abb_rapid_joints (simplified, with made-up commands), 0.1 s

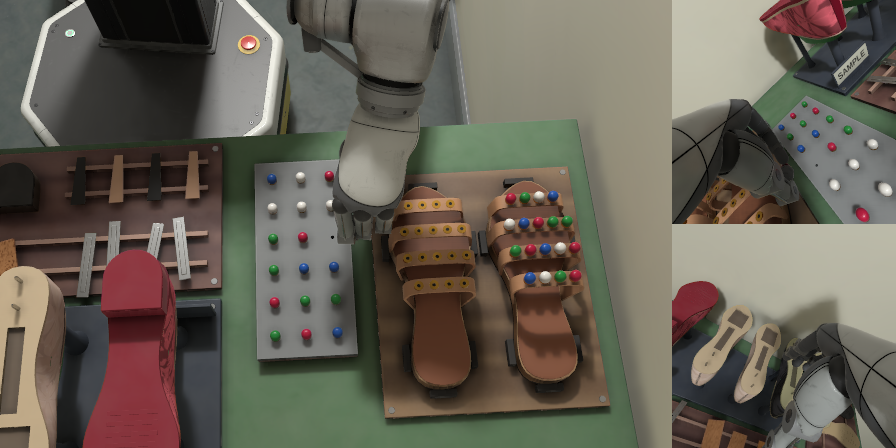R joints 87 30 -58 91 -125 95 -108, 631 55 301, 0 0 -100, 100 0 0, 104, tips 9 -10 133, 25 112 135, 7 113 135, -11 113 131. L joints 0 38 7 118 39 -75 5, 543 467 54, 7 -1 -100, -99 12 -7, 0, tips 18 -41 122, 19 -62 124, 7 -47 73, -11 -44 65. Torso joints 745. Base. Camera 862 483 839, -37 -5 -93, -9 100 -2
T_ROB_R: MoveAbsJ [87.4,29.8,-57.8,90.8,-124.9,95.0,-108.2], v10, fine, tool0;
T_ROB_R: g_MoveTo 103.7;
T_ROB_R: Set_thumb [8.8,-10.0,133.1];
T_ROB_R: Set_index [24.9,112.2,134.9];
T_ROB_R: Set_middle [6.5,112.7,135.4];
T_ROB_R: Set_ring [-11.4,113.1,131.4];
T_ROB_L: MoveAbsJ [0.1,38.0,7.5,117.6,38.8,-74.7,5.0], v10, fine, tool0;
T_ROB_L: g_MoveTo 0.0;
T_ROB_L: Set_thumb [18.1,-41.4,122.4];
T_ROB_L: Set_index [18.8,-62.2,124.3];
T_ROB_L: Set_middle [6.9,-47.4,73.1];
T_ROB_L: Set_ring [-10.9,-44.4,65.1];
Set_torso [745.2];
Set_base [0.0,0.0,0.0];

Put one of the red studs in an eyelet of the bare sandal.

T_ROB_L: MoveAbsJ [-1.5,41.9,12.2,116.4,45.1,-74.5,2.2], v300, fine, tool0;
T_ROB_L: Set_thumb [19.0,-46.3,120.2];
T_ROB_L: Set_index [19.3,-58.2,122.7];
T_ROB_L: Set_middle [6.8,-47.7,73.1];
T_ROB_L: Set_ring [-10.8,-44.6,64.2];
Set_base [-0.1,-0.2,0.0];
